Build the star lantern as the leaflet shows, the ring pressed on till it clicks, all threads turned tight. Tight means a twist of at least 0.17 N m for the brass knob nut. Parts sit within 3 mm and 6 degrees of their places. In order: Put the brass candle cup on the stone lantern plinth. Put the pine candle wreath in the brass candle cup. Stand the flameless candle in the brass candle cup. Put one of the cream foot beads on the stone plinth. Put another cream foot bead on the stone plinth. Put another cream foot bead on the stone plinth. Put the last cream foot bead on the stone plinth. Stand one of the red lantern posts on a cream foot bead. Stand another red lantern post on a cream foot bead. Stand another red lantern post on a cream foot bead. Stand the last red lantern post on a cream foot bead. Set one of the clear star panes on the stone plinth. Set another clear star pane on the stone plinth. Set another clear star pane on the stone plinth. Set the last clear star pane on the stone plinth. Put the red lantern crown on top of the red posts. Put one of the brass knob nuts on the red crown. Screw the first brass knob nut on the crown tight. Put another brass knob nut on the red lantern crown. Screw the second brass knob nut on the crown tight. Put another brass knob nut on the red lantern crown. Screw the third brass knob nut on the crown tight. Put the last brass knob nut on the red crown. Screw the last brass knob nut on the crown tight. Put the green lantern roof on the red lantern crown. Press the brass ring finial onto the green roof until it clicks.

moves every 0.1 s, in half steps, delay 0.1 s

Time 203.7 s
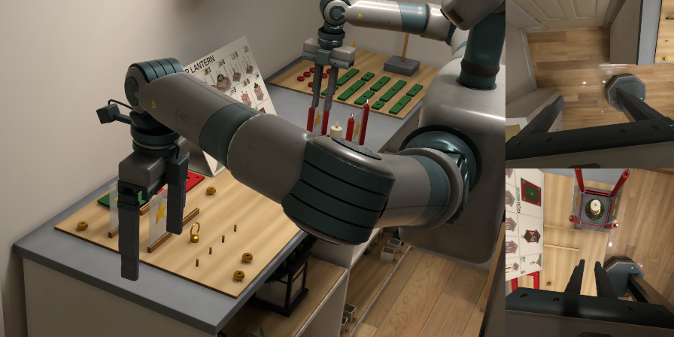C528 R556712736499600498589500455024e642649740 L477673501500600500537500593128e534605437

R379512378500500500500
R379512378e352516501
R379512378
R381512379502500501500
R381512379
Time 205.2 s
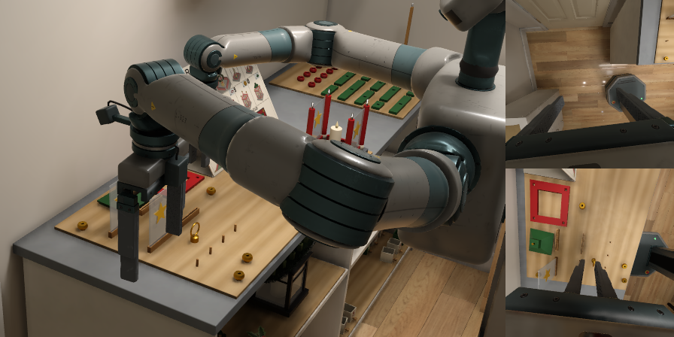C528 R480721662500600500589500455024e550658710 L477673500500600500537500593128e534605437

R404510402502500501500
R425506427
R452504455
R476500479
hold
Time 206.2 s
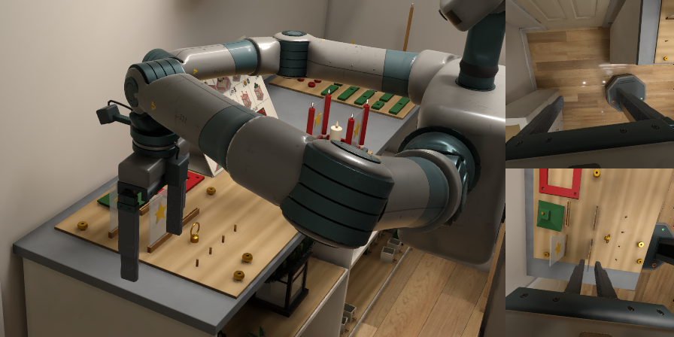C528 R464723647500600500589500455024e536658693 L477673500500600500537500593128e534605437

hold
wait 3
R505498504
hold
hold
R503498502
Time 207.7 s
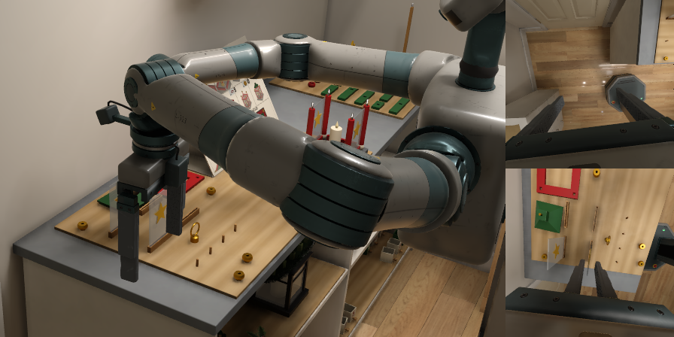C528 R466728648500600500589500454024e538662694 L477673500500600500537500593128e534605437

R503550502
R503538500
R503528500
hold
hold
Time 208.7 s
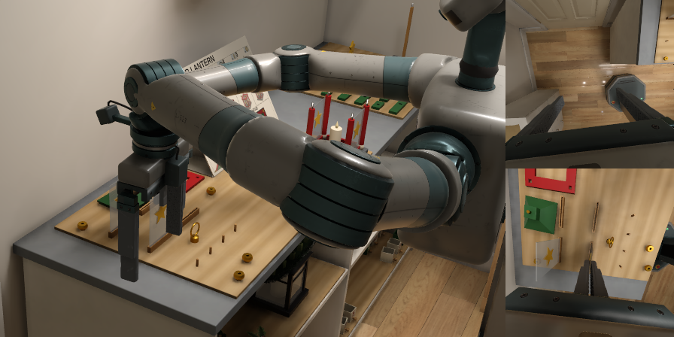C528 R466738648500600499589500454002e538666694 L477673500500600500537500593128e534605437

hold
hold
R502476501
R503452502
R510430510502502501500
R523426523502508501500
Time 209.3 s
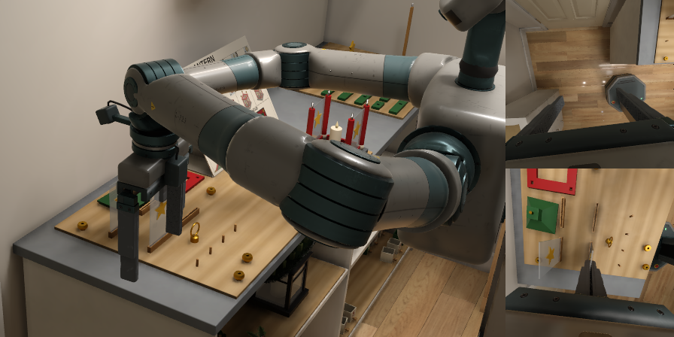C528 R466732649500600499589500454001e538663694 L477673500500600500537500593128e534605437

R551444552500520500500
R577464583500532500500
R600482609498540499500
R610490619498544499500
R615494622498546499500
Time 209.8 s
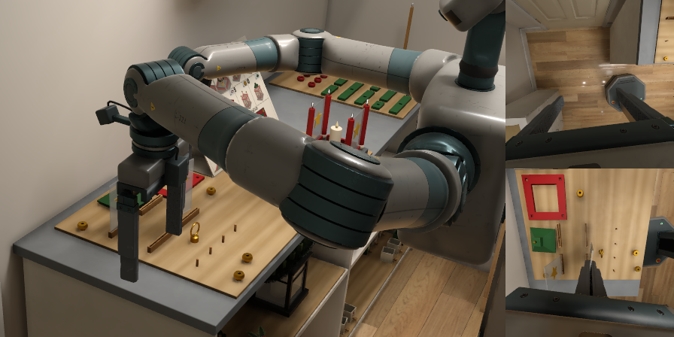C528 R480725665499600500577500436001e553660712 L477673501500600500537500593128e534605437

R613494621500548497500
R613494621501548498500
R613494621501548498500
R615494622500546500500
R615494622498546499500
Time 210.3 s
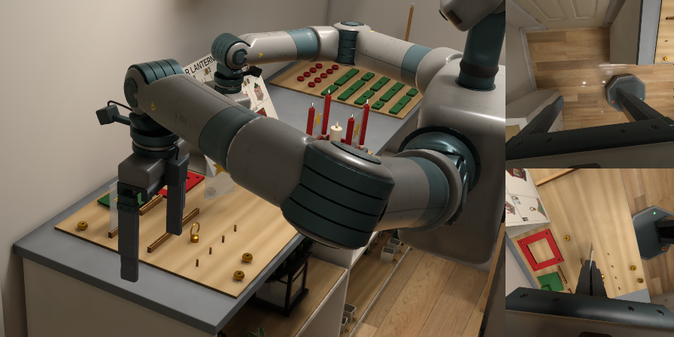C528 R503724690499600500551500414001e579660730 L477673500500600500537500593128e534605437

R615494622498546499500
R613494621500548500500e635482544
R613494621501548498500
R613492621501546498500
R613494621500546500500
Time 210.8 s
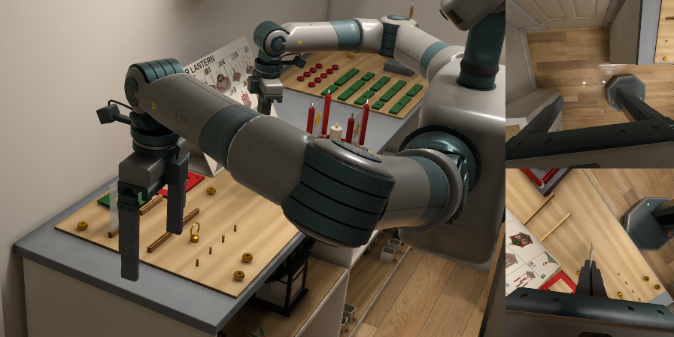C528 R526723715499600500520500402001e609657740 L477673501500600500537500593128e534605437

R613494621500546500500
R613494621500548500500
R613492621500548500500
R613492621501546498500
R612492620501546498500
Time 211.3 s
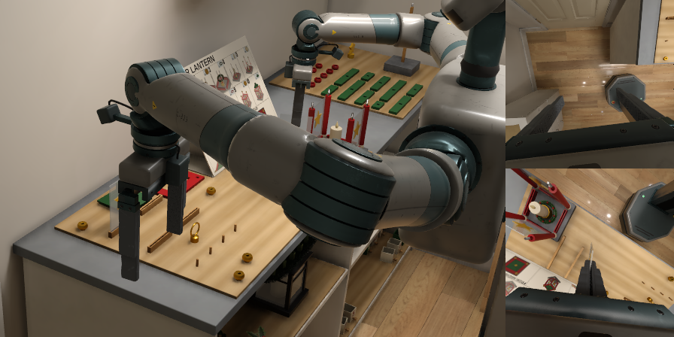C528 R550722741499600499486499401001e636653741 L477673501500600500537500593128e534605437

R612494620501546498500
R608498615502546501500
R590508596502538501500
R569518571503528500500
R539522541501516498500
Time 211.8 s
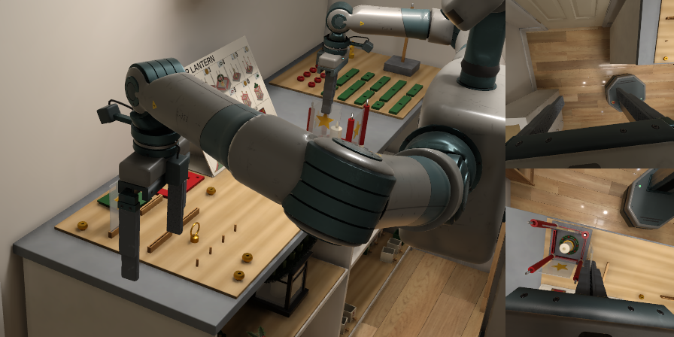C528 R570723763499600500458499409001e652650738 L477673501500600500537500593128e534605437

R518522519
R506518505
R503514500
R502508497
hold
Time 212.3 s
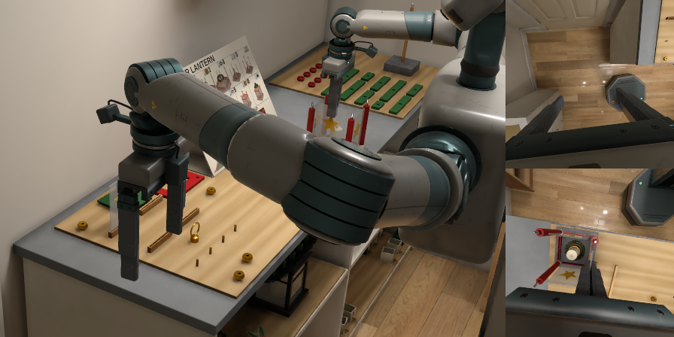C528 R572727765500600500455500411001e653650738 L477673501500600500537500593128e534605437

hold
R501498498
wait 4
R501496496
hold
hold
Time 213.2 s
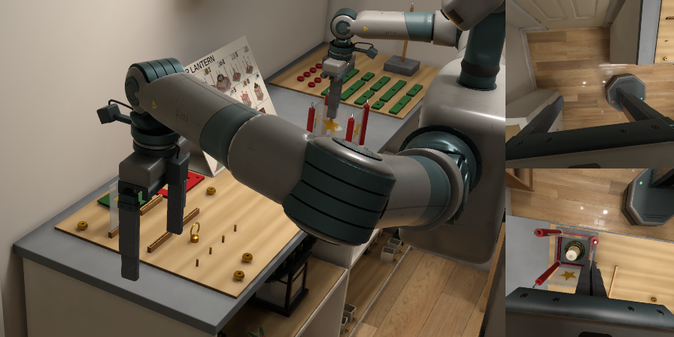C528 R572727765499600500455500411001e653650738 L477673501500600500537500593128e534605437

R500498497
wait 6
R502500497
hold
hold
R503502500
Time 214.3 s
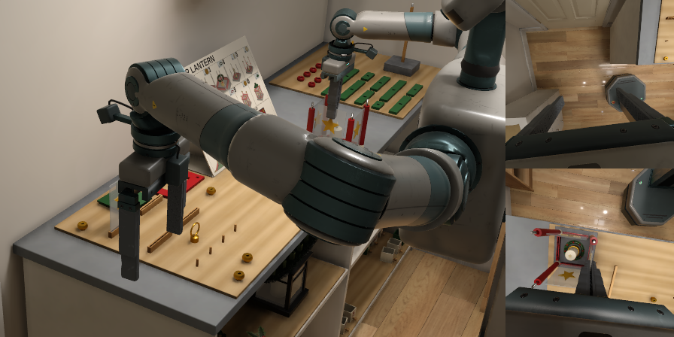C528 R572727765499600500455500411001e653650738 L477673501500600500537500593128e534605437

R503506500
R503508500
R501510498
R501512498
R501514498
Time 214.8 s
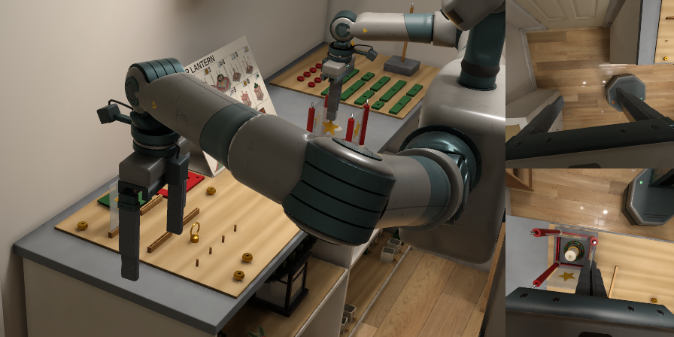C528 R572729765499600500455500411001e653651738 L477673501500600500537500593128e534605437

R501516498
R501516498
hold
hold
hold
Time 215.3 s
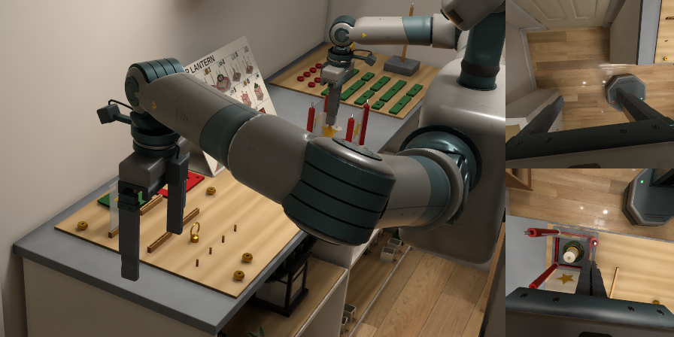C528 R572732765499600500455500411001e652651738 L477673501500600500537500593128e534605437

R501500498500500500511
hold
R501494498
R501468498
R500436497
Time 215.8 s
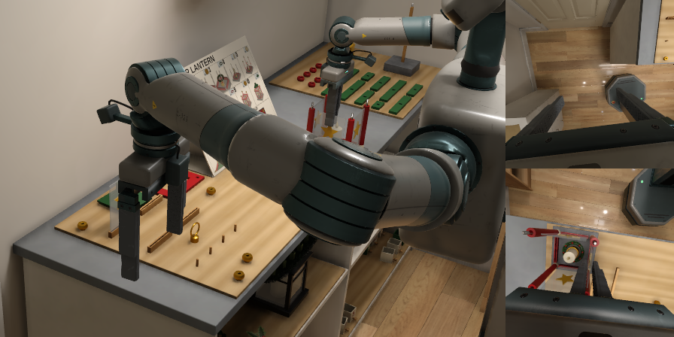C528 R572732765500600500455500411012e652651738 L477673501500600500537500593128e534605437

R492400491500504500500
R479382478500508500500
R446408453498520499500e453494512
R411450426498530496512e420504519
R386488406498538496500
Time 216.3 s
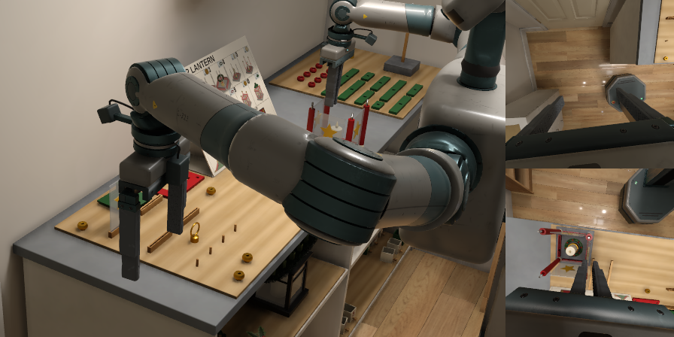C528 R567714760499600500449499414012e647649739 L477673501500600500537500593128e533605437

R376504399498542496500
R376506396498544496500
R377506394495544496500
R377506394495544496500
R376508396495544496500
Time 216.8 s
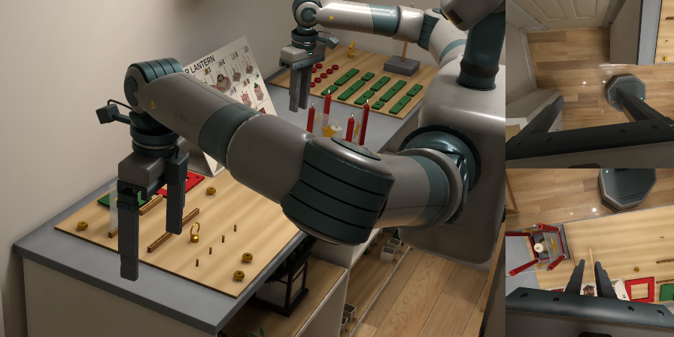C528 R541715740502600498426500433024e622654741 L477673501500600500537500593128e534605437

R374508395497544498500e360514482
R374508395496544499500e364510476
R374506395496544499500
R376506396496544499500
R376508396496544499500
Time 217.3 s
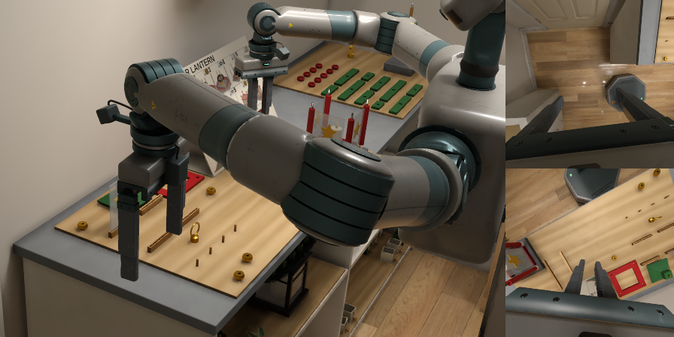C528 R515717718503600494409500459024e593656736 L477673501500600500537500593128e534605437

R374508395496544499500
R373508396494544501500
R373508396496544502500
R375508397496544502500
R375506397496544502500
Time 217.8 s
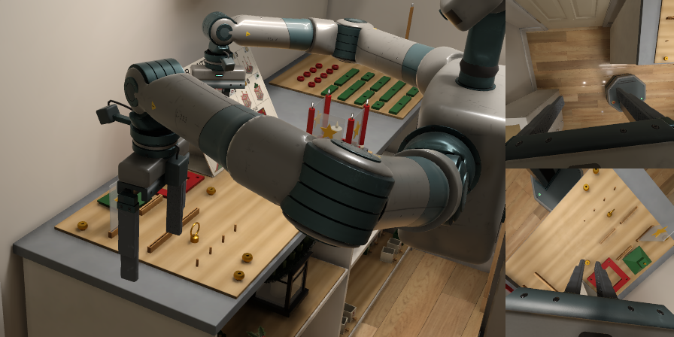C528 R488719697502599489400501490024e567659723 L477673501500600500537500593128e534605437

R375506397496544502500
R375506397496544502500
R375508397496544502500
R373506399495544504500
R378506403495542504500
